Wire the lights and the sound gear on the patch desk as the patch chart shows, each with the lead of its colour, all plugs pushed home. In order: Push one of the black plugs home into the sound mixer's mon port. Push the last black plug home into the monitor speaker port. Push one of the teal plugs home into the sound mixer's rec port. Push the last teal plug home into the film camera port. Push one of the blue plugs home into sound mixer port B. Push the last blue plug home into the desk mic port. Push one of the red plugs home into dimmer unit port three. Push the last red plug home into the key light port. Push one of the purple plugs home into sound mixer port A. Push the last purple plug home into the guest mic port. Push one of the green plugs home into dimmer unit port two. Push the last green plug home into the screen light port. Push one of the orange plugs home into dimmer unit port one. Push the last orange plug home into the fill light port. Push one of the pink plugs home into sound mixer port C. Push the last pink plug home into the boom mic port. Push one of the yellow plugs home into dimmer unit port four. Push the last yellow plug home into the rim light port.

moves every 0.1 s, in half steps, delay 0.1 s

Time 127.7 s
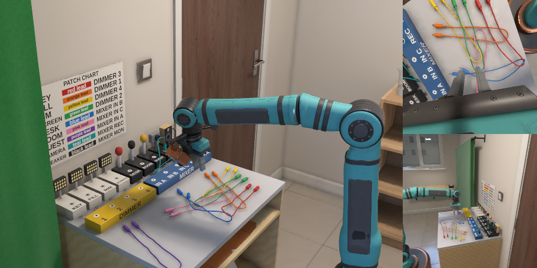C524 R499702628518597517570500428027

R481516509509452495500
R479516509509450495500
R480516509508450497500
R480516509510450497500
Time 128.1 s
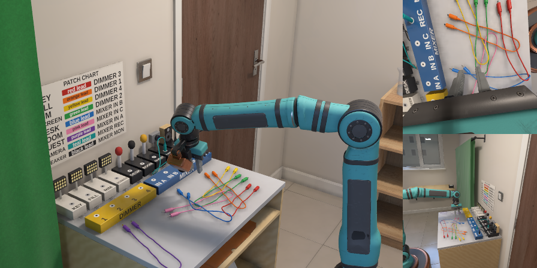C524 R496706630515595527588500453027

R481516507510452497500
R480516508510452498500
R479516507510450499500
R479516507510450499500
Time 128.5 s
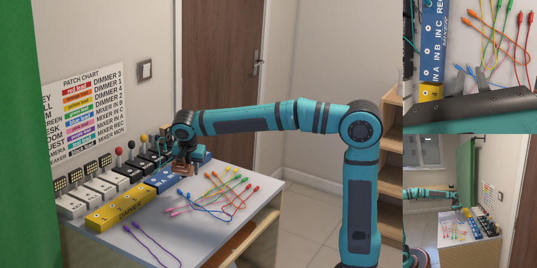C524 R493709631509594534597500475027

R481516508510450500500
R481516508510450501500
R480516507510450502500
R480516507510450502500
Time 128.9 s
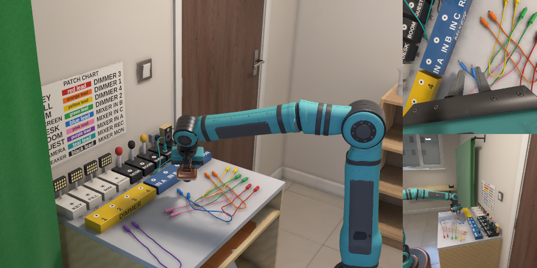C524 R489712633498591540600500506027

R479518506510452503500
R481524507511452504500
R483532504513458505500
R486542504515464507500
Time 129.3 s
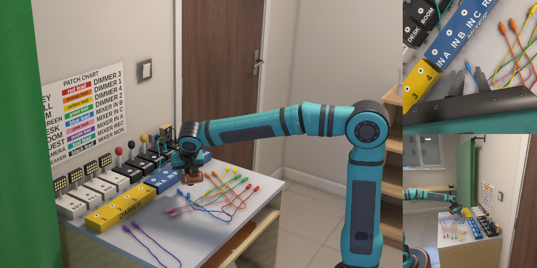C524 R485716634485589543594500533027

R491546501514476508500
R497546501510486507500
R500534500507494503500
R502520501505498503500
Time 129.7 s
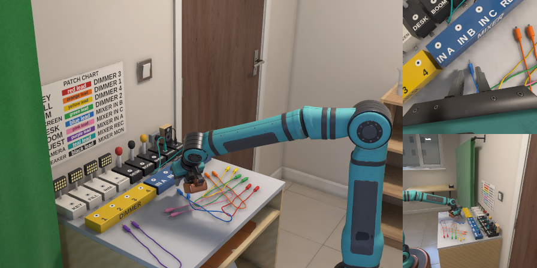C524 R483723635476585547589500545027

hold
hold
hold
hold
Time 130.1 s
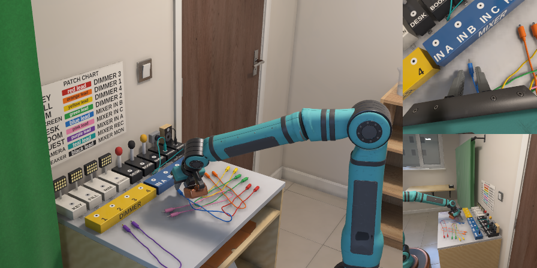C524 R483725635475584548589500546027

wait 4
R500510509
R495524518500498500500
R495536518
R496536512
R501526503
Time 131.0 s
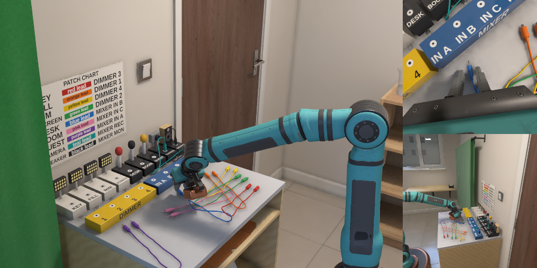C524 R482730637475584548589500546027

R503516499
R503508499
hold
hold
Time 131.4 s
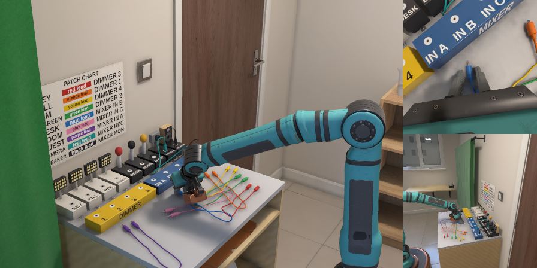C524 R482733637475584548589500547027

hold
hold
R501496498499500502474
hold
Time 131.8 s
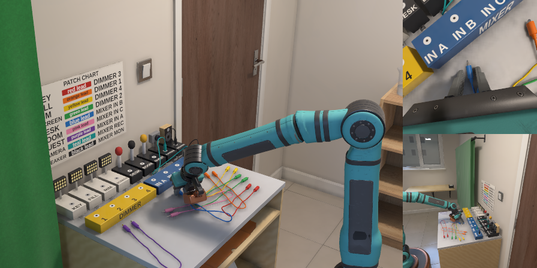C524 R482733637475584548588500547027

hold
R502498501500500500500
hold
hold
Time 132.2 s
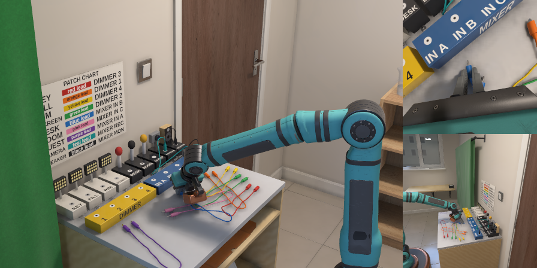C524 R482733637474584548588500547012

R503496499
hold
R503490499498500499500
R504452497489502494500
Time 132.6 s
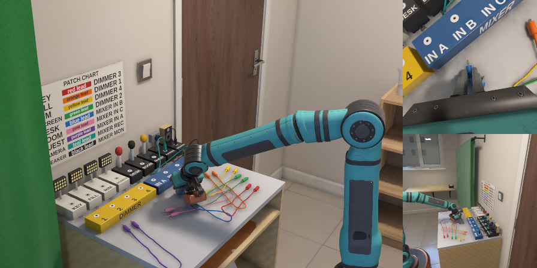C524 R482733637475584548588500547012

R506410497481504490500
R514376487471512487500
R523366478467520485500
R532380467469530487500
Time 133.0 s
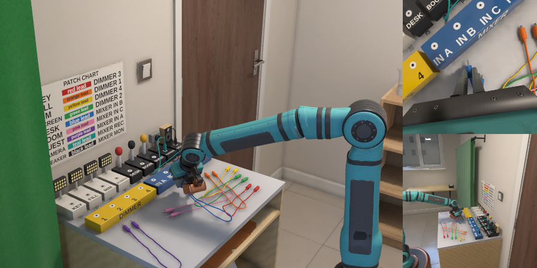C524 R482723637479589541589500545012

R538398460472538489500
R544416456475544492500
R546426453477546494500
R549430452476546495500
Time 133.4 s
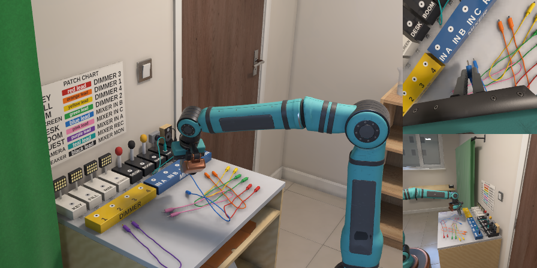C524 R488705631491595529596501527012

R547432451476546497500
R548434453476546498500
R546434452476546500500
R547434451478548502500
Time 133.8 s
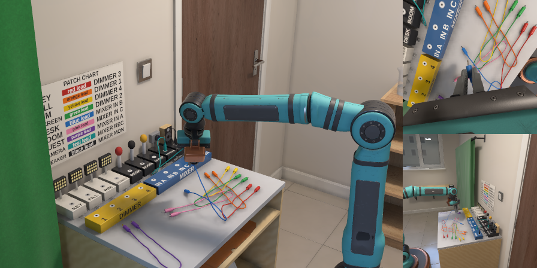C524 R495695624499598518600501502012

R548434450478548501500
R547434451478546502500
R548434451476546504500
R546430454477546508500
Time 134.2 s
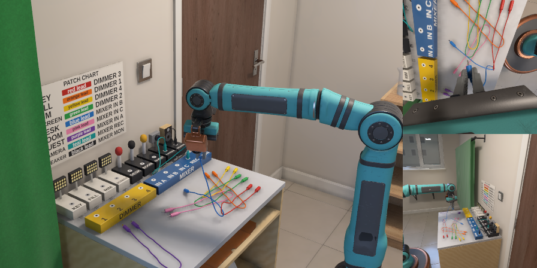C524 R503683615501600504596500473012

R543426455480546509500
R539416461480546510500
R530406466483546510500
R525390475483548511500
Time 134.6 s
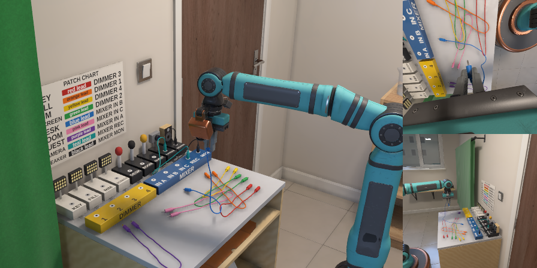C524 R509671608496600493586500449012

R517376482484548512500
R512364489487548512500
R508356494488548513500
R504350496490548513500
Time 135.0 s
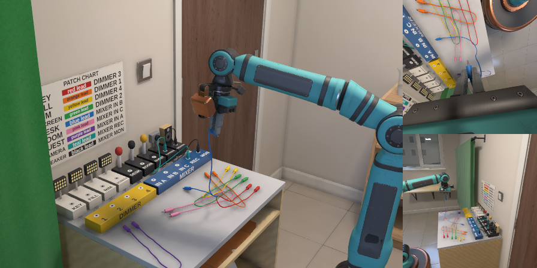C524 R511652605486598487570500428012

R504348496489548515500
R502348497490546515500
R504348498492546516500
R503348499494548515500
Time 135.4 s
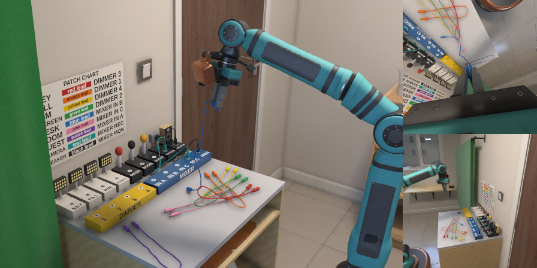C524 R512631605477596486551500414012

R503350499495548515500
R501362498496544516500
R501378498495538513500
R501404498497530512500
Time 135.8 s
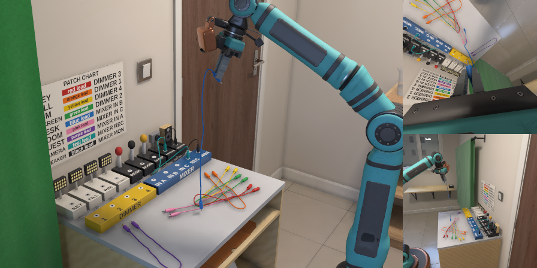C524 R512607605466594491527500404012

R502428498498522508500
R502458498
R502478498
R502492498500502502500
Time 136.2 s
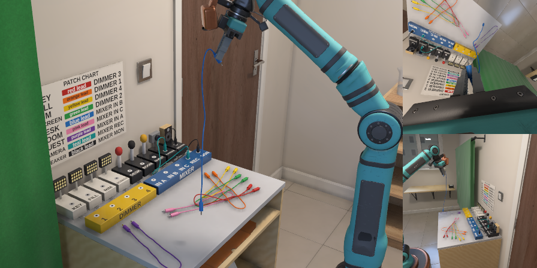C524 R512594605460592495512500401012

hold
hold
hold
hold
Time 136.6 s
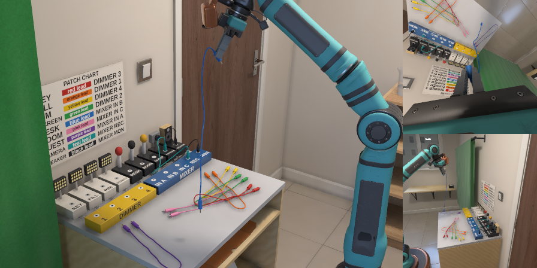C524 R512593605459591495512499401012

hold
hold
hold
hold
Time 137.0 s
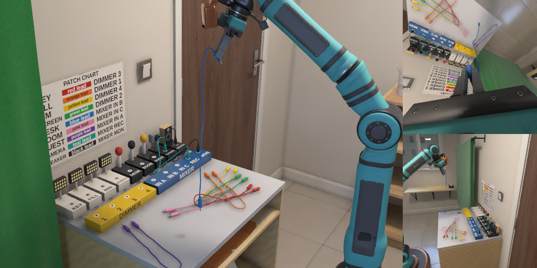C524 R512593605459591495512499401012

hold
hold
hold
hold
